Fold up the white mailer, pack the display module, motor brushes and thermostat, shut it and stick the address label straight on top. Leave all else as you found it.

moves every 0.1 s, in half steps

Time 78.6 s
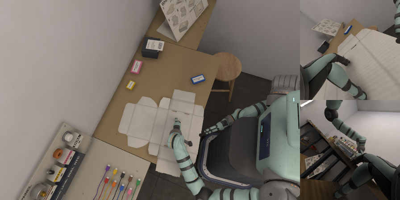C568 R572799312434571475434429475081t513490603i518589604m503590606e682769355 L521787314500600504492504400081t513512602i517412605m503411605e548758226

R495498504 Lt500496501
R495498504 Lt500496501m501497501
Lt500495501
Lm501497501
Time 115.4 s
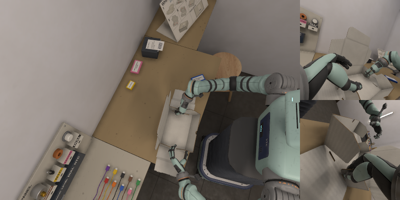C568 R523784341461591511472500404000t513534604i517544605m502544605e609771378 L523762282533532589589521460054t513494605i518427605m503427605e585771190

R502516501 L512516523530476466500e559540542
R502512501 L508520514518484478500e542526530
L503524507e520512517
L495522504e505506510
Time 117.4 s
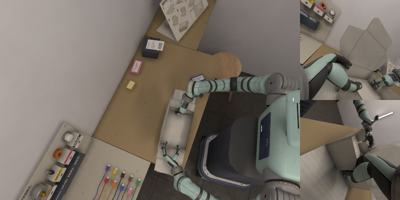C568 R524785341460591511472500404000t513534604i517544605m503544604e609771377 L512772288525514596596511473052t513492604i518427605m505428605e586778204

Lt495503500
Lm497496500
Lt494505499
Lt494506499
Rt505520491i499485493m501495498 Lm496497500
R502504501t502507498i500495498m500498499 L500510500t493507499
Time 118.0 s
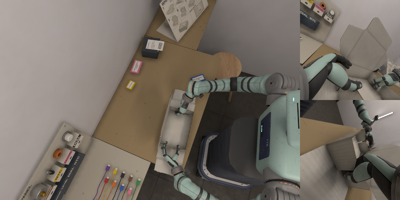C568 R524785341460591511472500404000t512534604i517544605m503544604e609772377 L512773288525514596596512473052t514492605i518427605m505427605e586778204

R502500501t500499500i500501500m500501500 L500514500
R502498501t500499500i500501500m500501500 L502516501t493507499m495497500
R500494500t500498500i500502500m500502500 Lt492508499
R501480498t501498500i500502500m500502500
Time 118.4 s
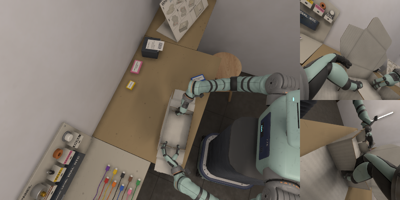C568 R524785342461591511472500404002t512532604i517546605m503546605e609771378 L512773289525514596596512473053t515492605i518427605m506427605e586778204

R503466499499500497500t501495500i500506500m500506500 L501514498499500497500t490508498
R507446500493504491500t501489500i500511500m500511500 Lt490508498
R512430500487506483500t500485500i500516500m500515500e471468529 Lt489508498m493498501
R512436507483508478500t500485500i500515500m501513500 Lm493499501
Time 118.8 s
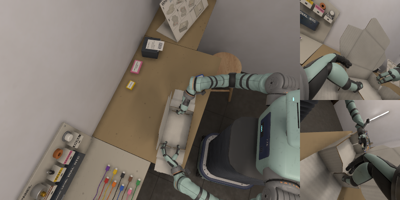C568 R526774341467594508469497405020t513523605i517556605m503556605e605766383 L512773289525514596595513473055t515493604i518427605m506425605e586778205

R515450518479510476500m501511500 Lt488508498m492499500
R522470548475510476500t500494500i500505500 Lt495501500i500502500m495501500
R526488577473508479500e535484542 Lt497493500i500506500m497503499
R528504589474506485500e546494532 Lt498487499i500509500m498505499
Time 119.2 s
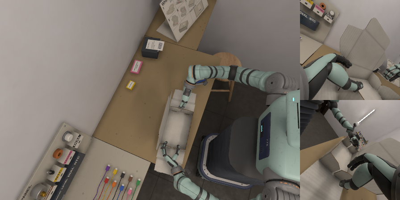C568 R531767349482598495462488408040t512513604i518566605m503566605e607760391 L512773289525514596595513473054t516493605i518428605m506425606e586778205

R525518587477504488500e546496525 Lt497487499m497505499
R516532575484504492500e535502512 Lt496494499i500502500
R508546561491502495500 L500512500t495501500i500498500m496502500
R503554553495502497500 L500514500t495505500i500496500m496500500
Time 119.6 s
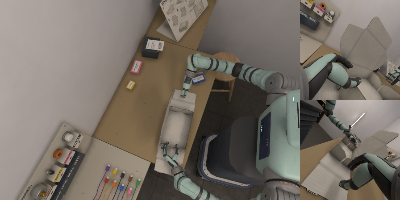C568 R535774367490597479458477412042t512512605i518566605m503567605e615761395 L512774289525514596595513473039t518484604i518435605m508429604e586778205

R502550548497502498500 Lt495506500i500495500
R501530529 L500516500t495507500
R499510509 Li500496500m495500501
L501514498t494507501
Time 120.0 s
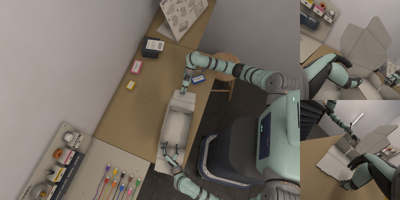C568 R536781374490597478457476413042t512512605i518566605m503567605e616762394 L512774289525514596595513473043t519485604i518431605m509428605e586778205

hold
Lt493507500i500497500
Lt493507500
R499496497 Lm494500500
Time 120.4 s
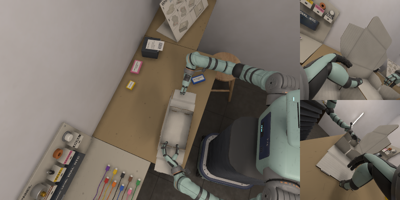C568 R536781374490597478457476413042t512512605i518566605m503567605e616762394 L512774289525514596595513473045t520486605i518430605m509427605e586779205

hold
hold
R498498499
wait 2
Rt500499500i500502500m500499500
Rt500495501i499507501m500491497
Rt500487501i497515501m501476483
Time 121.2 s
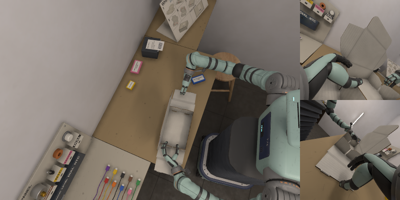C568 R536781374490597478457476413043t512511605i517568605m503565604e616762394 L512774289525514596595513473046t520487605i518429605m509427605e586779205

Rt500481499i496517499m501472466
Rt500482498i496516498m501481466
Ri498509498m501492475
Ri499505499m501497491
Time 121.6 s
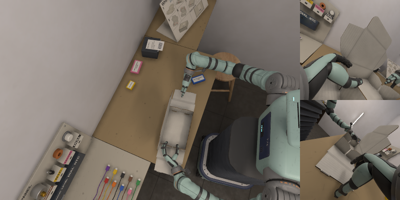C568 R536781374490597478457476413059t512491604i513588604m505538568e616762394 L512774289525514596595513473046t520487605i518429605m509427605e586779205

Rm500499494
hold
R498502499t501508500i500495501
R498506499t501512497i500490499m500500499
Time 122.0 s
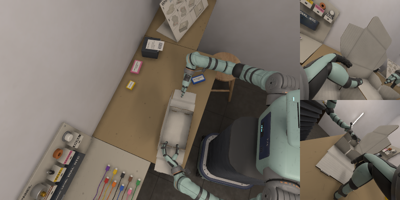C568 R536781374490597478457476413059t512491604i513588604m505537563e616762394 L512774289525514596595513473046t520487605i518429605m509427605e586779205

R499516497t500515491i499489496 Lt493507500
R499526497t500513487i500488488
R498528496t500511490i500489488
R498526496t500504494i501491491
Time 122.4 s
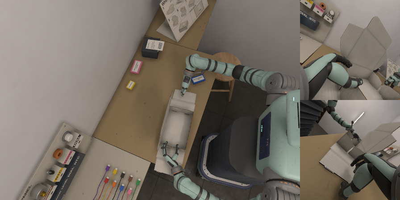C568 R536786374490597478457476413033t513509593i513571595m505537562e616764392 L512774289525514596595513473047t520487605i518429605m509427605e586779205

R498518496t500503497i500497496
R497510493t500502499i500498499
R497504489
R494502482t500501500e496510488
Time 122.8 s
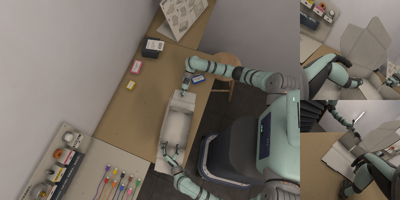C568 R535789373490597478457476413028t513512591i513567591m505537562e616765391 L512774289525514596595513473047t520488605i518429605m509427605e586778205

R494500480
R493500484
R496500491
hold
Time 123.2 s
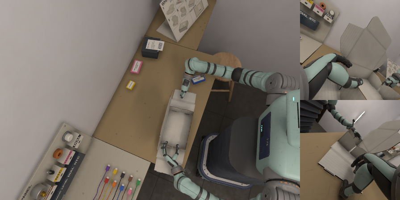C568 R535789370490597478457476413028t513511591i513566591m505537562e616766389 L512774289525514596595513473047t520488605i518429605m509427605e586779205

R497496493
R497492493
R497484493t501502500
R497476493
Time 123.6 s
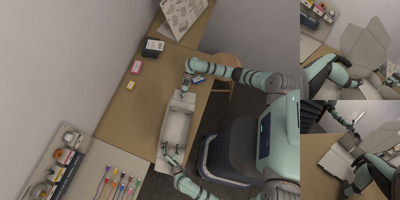C568 R535788370490597478457476413028t513510591i513566591m505537562e616766390 L512774289525514596595513473047t520488605i518429605m509427605e586779205

R496470491t501503499
R494468487
R494468482t500504498
R492468479t500504498
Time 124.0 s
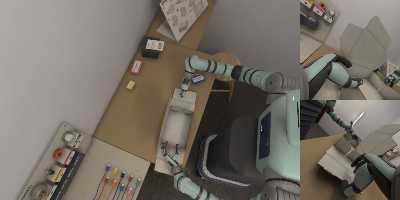C568 R534782369490597478457476413028t513511591i513566591m505537562e615763392 L512774289525514596595513473047t520488605i518429605m509427605e586779205

R491470476t500504498
R492472474
R492476474t501503499
R491480476t500502499
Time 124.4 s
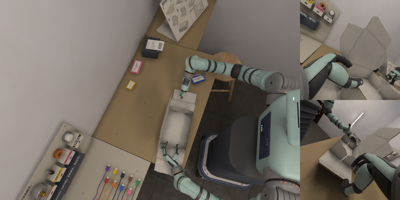C568 R533776364490597478457476413025t513514590i513566591m505537562e613762393 L512774289525514596595513473048t520488605i518429605m509426605e586779205

R496486491t500501500e493500496
R505490519t500498501
R507494530t500497501
hold
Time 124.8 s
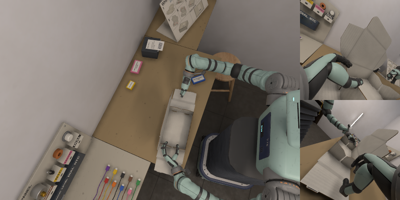C568 R534774366490597478457476413026t513513590i513566591m505537562e613761394 L512774289525514596595513473048t520488605i518429605m509426605e587779205

hold
R498498499
hold
R503516514
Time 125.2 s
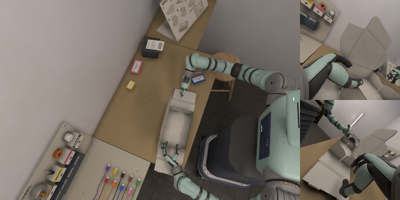C568 R534774367490597478457476413027t514512590i513566591m505537562e613761394 L512774289525514596595513473048t520488605i518429605m509426605e586779205

R512548538
R513560540
R506550520
R501536503
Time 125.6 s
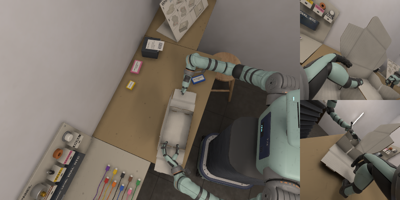C568 R536785374490597478457476413027t514512590i513566591m505537562e616763393 L512774289525514596595513473048t520488605i518429605m509426605e586779205

R499524495
R497516493e497512486
R497510493
R496504488
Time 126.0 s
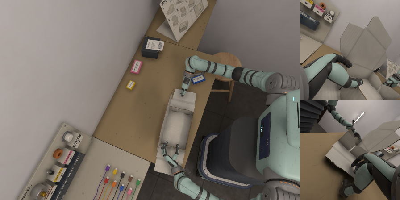C568 R536789373490597478457476413027t514512590i513566591m505537562e616766390 L512774289525514596595513473048t520488605i518429605m509426605e586779205

R494500480
R492500479
R493500484
R496500491
